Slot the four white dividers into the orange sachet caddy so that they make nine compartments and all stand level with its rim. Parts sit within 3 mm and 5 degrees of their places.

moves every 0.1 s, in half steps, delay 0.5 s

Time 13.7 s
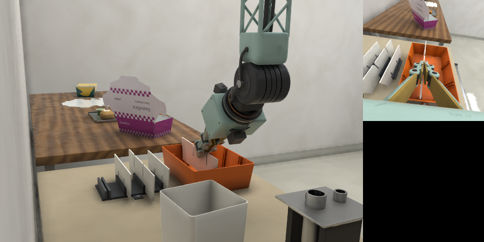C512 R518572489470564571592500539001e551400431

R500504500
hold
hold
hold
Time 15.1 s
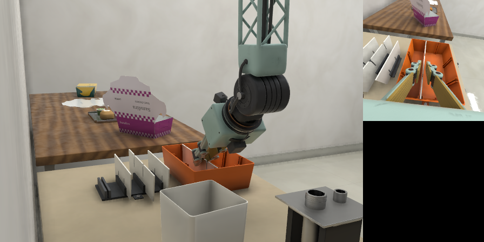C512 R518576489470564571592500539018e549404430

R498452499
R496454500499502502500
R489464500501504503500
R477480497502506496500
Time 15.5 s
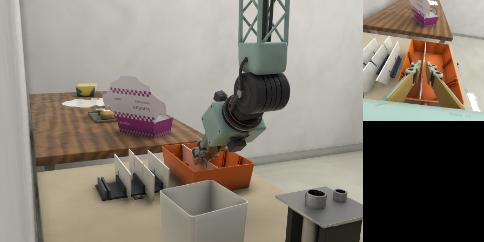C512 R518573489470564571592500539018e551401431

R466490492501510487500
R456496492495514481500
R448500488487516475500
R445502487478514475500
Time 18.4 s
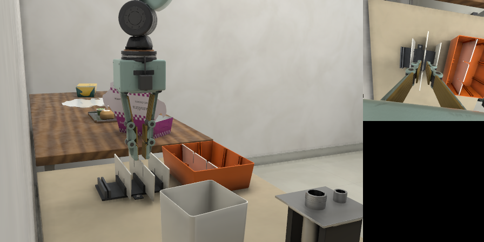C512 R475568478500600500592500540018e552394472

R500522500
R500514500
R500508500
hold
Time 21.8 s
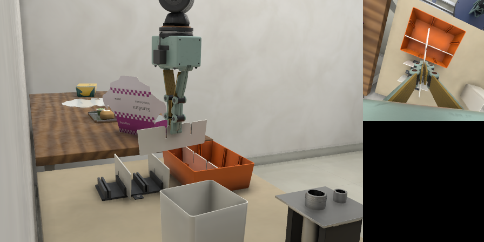C512 R500553489499600500549500413001e570374479

R546500520501576498500
R546498520501576498500
R544500519499576497500
R544500519499574497500
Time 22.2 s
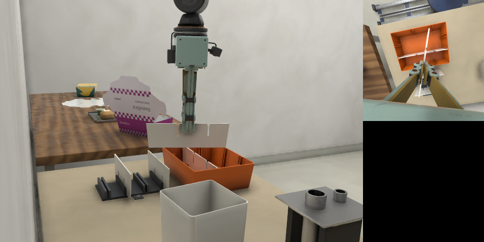C512 R508553493499600500501500400001e573371481

R540504518501566498500
R536508513501558498500
R526514511501544498500
R518518508501532498500
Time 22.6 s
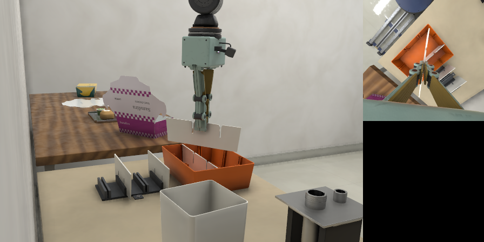C512 R519553498499600500441500419001e578367485

R511516505500520500500
R505514502500512500500
R504510502
R502506501
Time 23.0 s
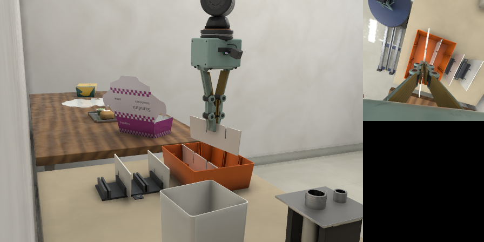C512 R527555501500600500413500451001e580366487

hold
hold
hold
hold
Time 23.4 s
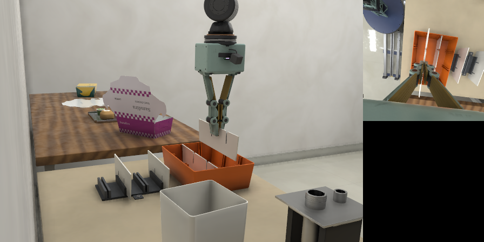C512 R528558502500600500408500461001e579367489

hold
R500510500
R498518499
R498524499
R500522500
R501518498
R500514496
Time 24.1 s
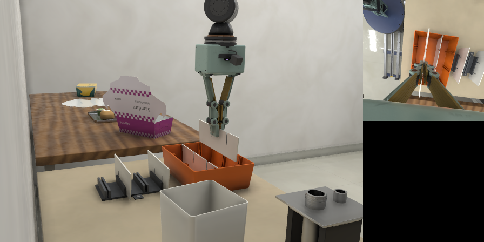C512 R529558502500600500408500460001e578368489

R499510497
R500508500
R502506501
R502506501
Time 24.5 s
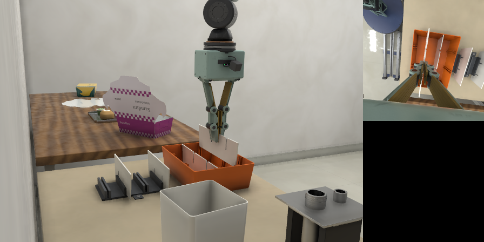C512 R528563502500600500408500460001e575371490

R502506501
R500508500
R500512500
R500518500
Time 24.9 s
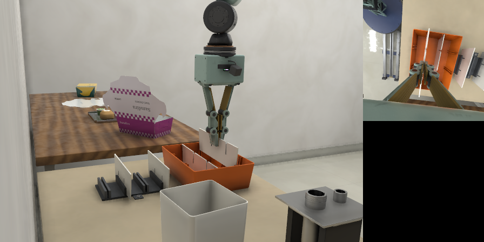C512 R528565501500600500408500460001e574372490

R500526500
R498528499
R498528499
R500524500
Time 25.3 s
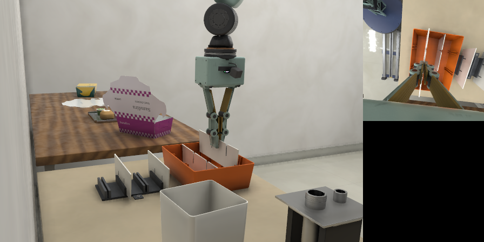C512 R529567501500600500408500460001e572374490

R500520500
R500516500
R500512500
R500508500
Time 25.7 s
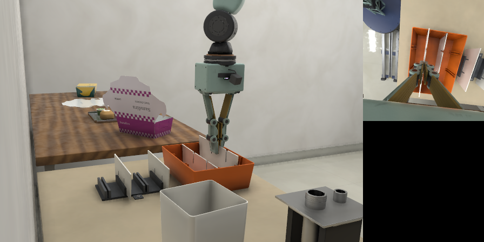C512 R529572501500600500408500460001e570377491

hold
hold
R500500500
hold
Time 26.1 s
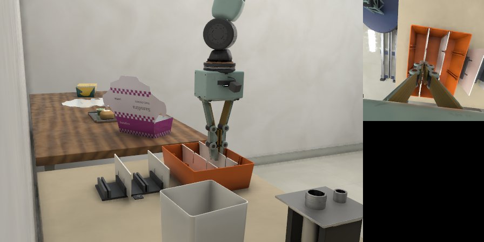C512 R528576501500600500408500460001e566381492

hold
hold
R500500500500500500512
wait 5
R500496500
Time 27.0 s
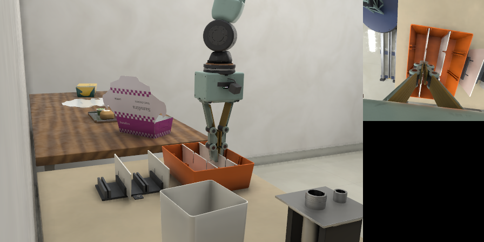C512 R528577501500600500408500460002e566381492

R500484500
R500468500
R501454498
R497450497501500503500
R489456495502500505500
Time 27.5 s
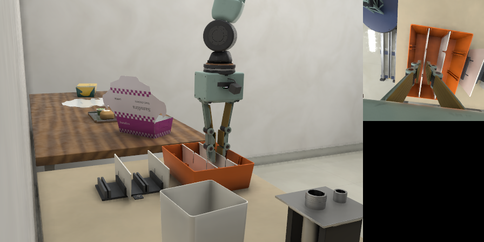C512 R528577501500600500408500460018e566381492

R476468490501500507500
R456482481
R437492470500498500500
R419500460499498497500
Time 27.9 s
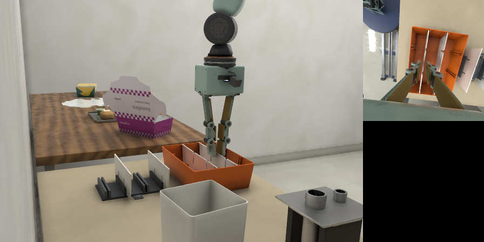C512 R529571501500600500408500460018e570376491

R408502456499500497500
R404500454499500497500
R408502456
R418504462497500501500
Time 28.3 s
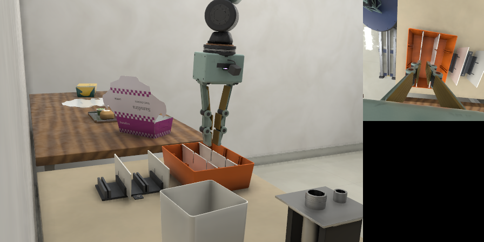C512 R522563498496600501408496460018e573372485

R433508469497502501500
R448512475
R464514482499500502500
R478514490
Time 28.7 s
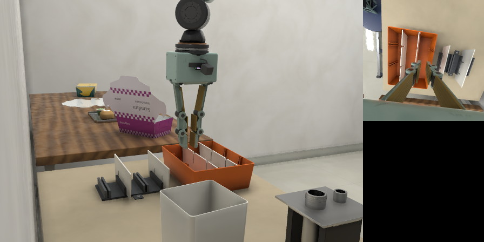C512 R503563489500600501408500460018e564380478

R491514496
R496510498
R500506500
hold
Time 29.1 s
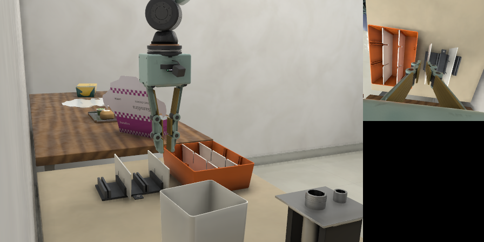C512 R490565483501600500408501460018e559385475

R500502500
hold
hold
R500508500
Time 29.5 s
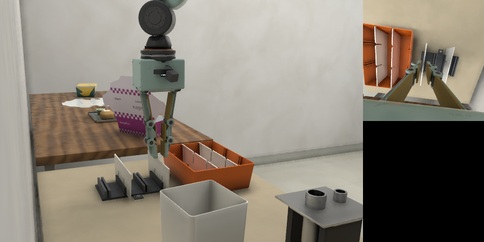C512 R487567481501600500408501460018e557388474

R500518500
R499528502
R500532500
R500530500
R500522500
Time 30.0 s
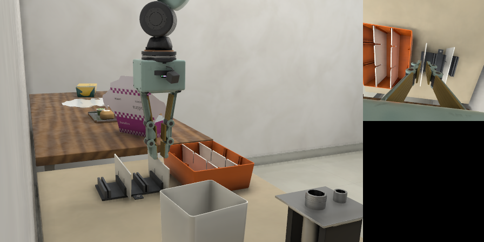C512 R487568481500600500408500460018e557388474

R499512502
R500506500
hold
hold
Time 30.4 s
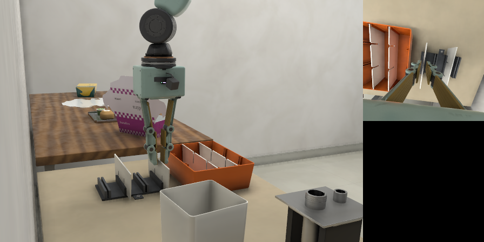C512 R487573482500600500408500460018e554392474

R500500500500500500482
hold
hold
hold
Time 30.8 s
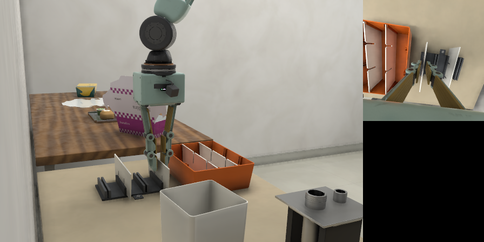C512 R487576482500600500408500460018e553394475

hold
hold
R500488500
R500472500
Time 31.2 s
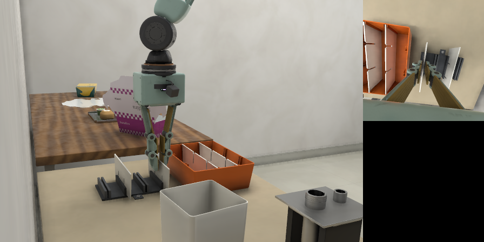C512 R487576482500600500408500460005e553394475

R500450500
R500434500
R505424504500494500500
R510426507500486500500
R520440515501472498500
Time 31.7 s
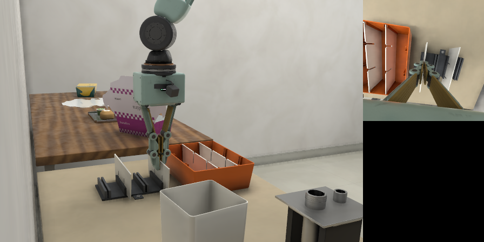C512 R487575482500600500408500460001e554392474

R528458521499460497500
R537478529499446497500
R547494533501436498500
R548500536501430498500
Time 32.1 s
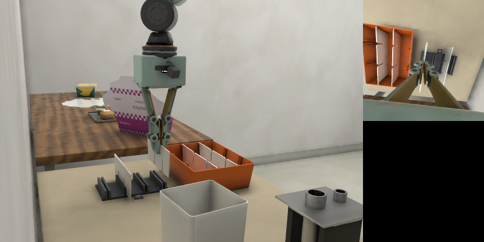C512 R488561482499600500409499457001e562382474

R549500537501430498500
R548500536501430498500
R548500534501432498500
R548500534503432499500
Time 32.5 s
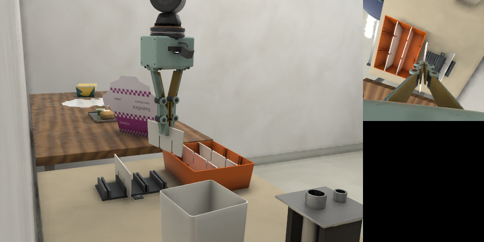C512 R493553486499600500424499435001e567376476

R548502534503432497500
R543504532502438496500
R536506527502448496500
R528512521501460498500
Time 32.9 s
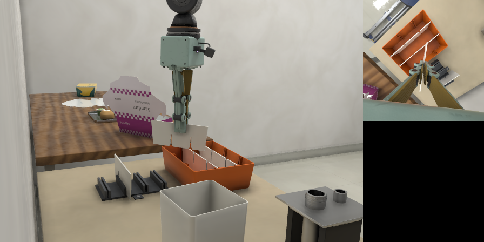C512 R505553495499600499472499404001e573371483

R521518516501470498500
R511518509500480500500
R507516505501490498500
R504510502
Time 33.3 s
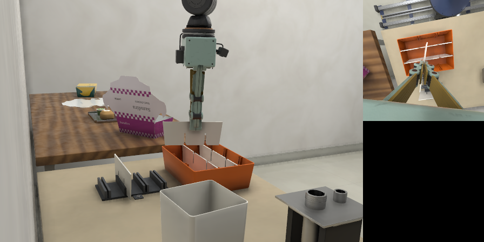C512 R514554501499600500515500401001e576369486

hold
R500502500502500501500
hold
hold
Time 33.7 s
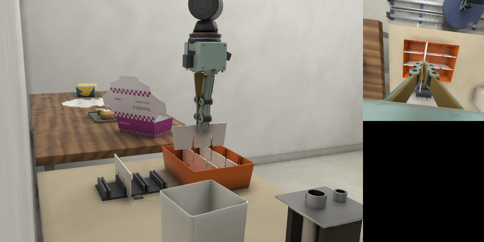C512 R518557505500600500539500408001e575371490

hold
hold
R500508500500498500500
R501518498
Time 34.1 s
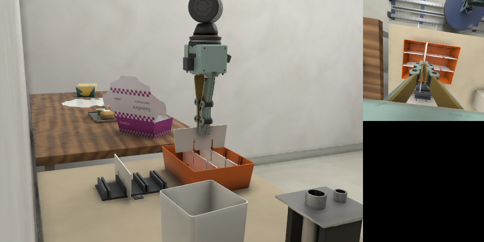C512 R519558505500600501539500408001e575371490

R501526498
R500524500
R502518501
R503514499
R503510499
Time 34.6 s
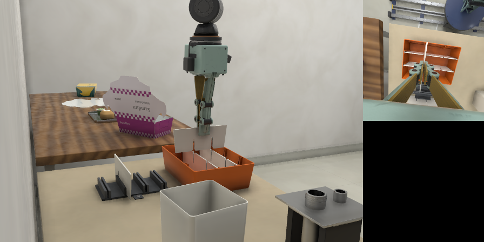C512 R519559505500600501540501408001e575371490

R500508500
R499506502
R499506502
R499506502
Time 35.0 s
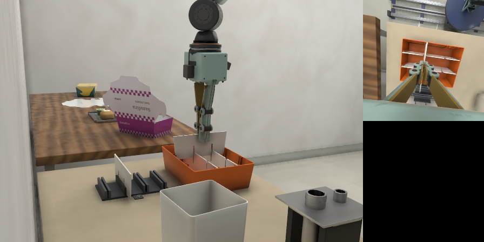C512 R519564505500600501540500408001e571375490

R499506502
R500512500
R500520500
R500526500
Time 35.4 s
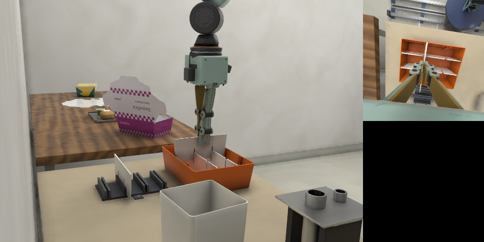C512 R519566505500600501540500408001e570376491

R500528500
R500528500
R500526500
R500520500
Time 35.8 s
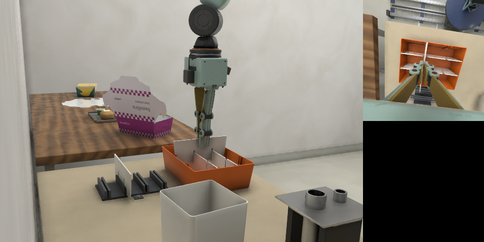C512 R519567505500600500540500408001e569377491

R500516500
R500512500
R500508500
hold
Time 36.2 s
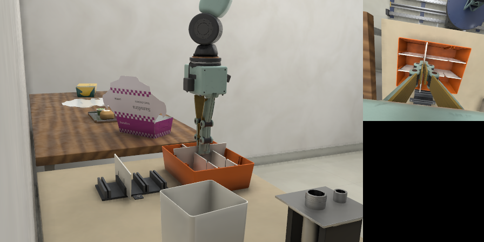C512 R519574505500600501540500408001e565382492

hold
R500500500
hold
hold
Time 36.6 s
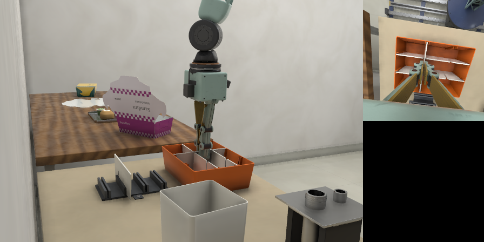C512 R519577505500600501540501408002e564384493

hold
R500500500500500500512
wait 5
R500496500
R500484500
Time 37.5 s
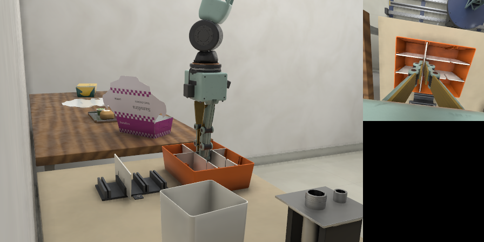C512 R519577505500600500540501408018e564384493

R500470500
R500454500
R498450499502498501500
R491454496502492505500
R479468489501482507500
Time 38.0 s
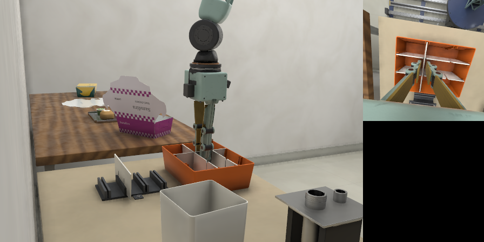C512 R519576505500600501540501408018e565383492

R461482479502468505500
R444492469502456501500
R427498462502442496500
R418500458502434496500
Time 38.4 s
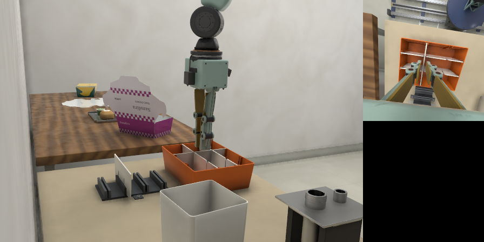C512 R518566504498600501542502409018e571376490

R413502455501432498500
R413502455501430498500
R413500455500430500500
R413500453498432499500
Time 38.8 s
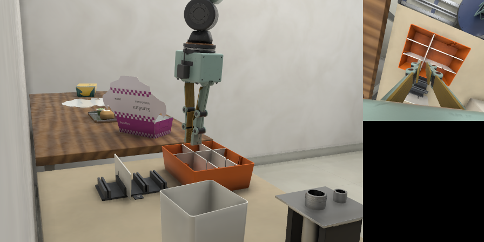C512 R507563498497600502568504427018e568377485

R412500453499432502500
R414504456499434502500
R425504461499440502500
R437508468497450503500
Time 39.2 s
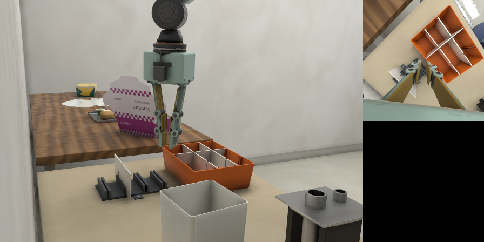C512 R489563489500600501596501470018e560385478

R452512475497464503500
R466514483498476504500
R479516489499484502500
R489514495499492502500
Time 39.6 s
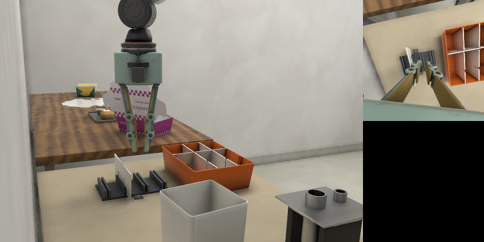C512 R471563480501600501598499518018e552394472

R496510498498498504500
R500504500
R500502500
R500502500
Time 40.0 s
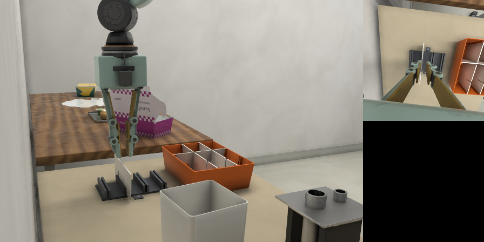C512 R463566475502600500592498539018e548401470

hold
hold
R500510500
R500518500
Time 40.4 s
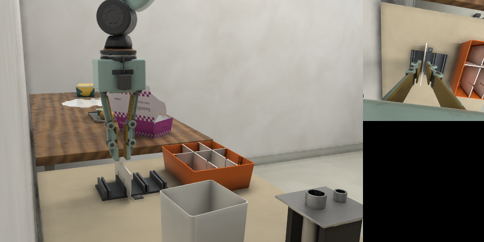C512 R463568475500600500592500540018e547401470

R500528500
R500532500
R500530500
R500524500
R500512500
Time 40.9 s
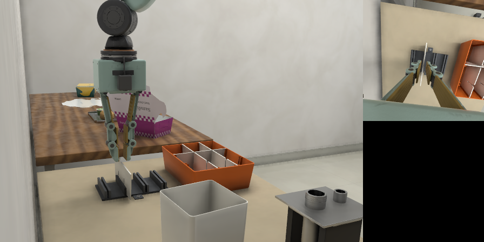C512 R463568475500600500592500539018e547401470

R500508500
hold
hold
R500500500500500500482
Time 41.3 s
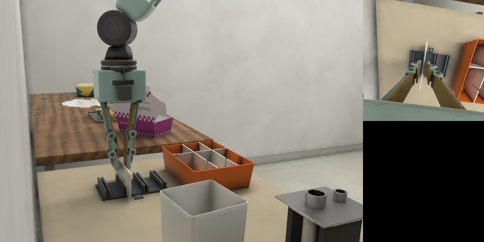C512 R463575475500600500592500539018e544406470

hold
hold
hold
hold
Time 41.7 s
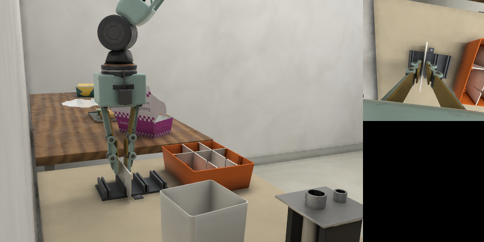C512 R463577475500600500592500539018e544407470

hold
hold
hold
R500486500
R500472500
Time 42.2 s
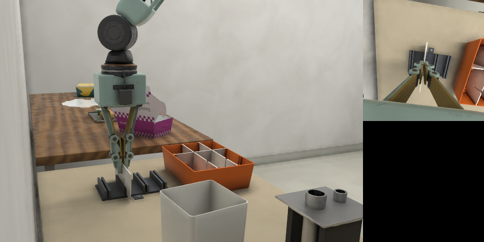C512 R463577475500600500592500539002e544407470

R500448500
R502434501500502500500
R511424500501506498500
R519428502501514498500
R539442506501526498500
R559458510499540497500
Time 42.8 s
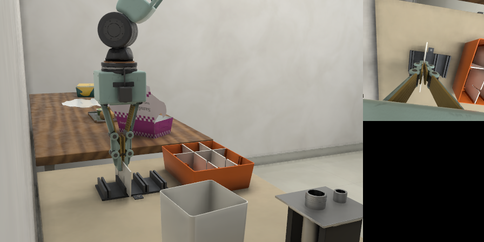C512 R463574475500600500592500539001e545405470

R578478512499554497500
R592492514499564497500
R600500515499568497500
R600500515500570496500
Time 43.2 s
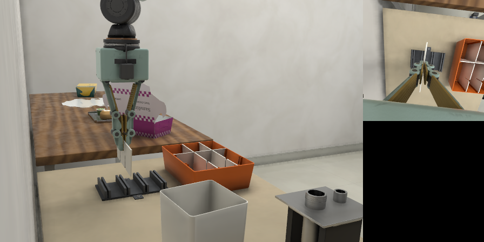C512 R465559475499600500594501535001e552394469

R600500515500570496500
R601500514500570496500
R600500515500570496500
R597500514498568495500
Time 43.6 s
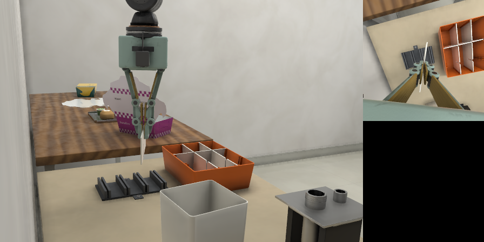C512 R480553478498600500600502498001e561382471

R588504512498562495500
R576508511500552496500
R559516510500540496500
R542518508500530496500
